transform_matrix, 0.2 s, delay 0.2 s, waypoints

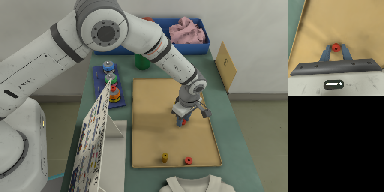R 682 9 20, 0 0 -100, -94 -35 0, 34. Base. Camera 365 -398 720, 22 62 -75, 95 -32 1
matrix: 0.354 -0.935 0.000 0.682 -0.935 -0.354 -0.004 0.009 0.004 0.001 -1.000 0.020; gripper: 0.034
base: 0.000 0.000 0.000

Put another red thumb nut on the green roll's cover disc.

matrix: 0.344 -0.939 0.000 0.681 -0.939 -0.344 0.000 0.009 0.000 0.000 -1.000 0.017; gripper: 0.022
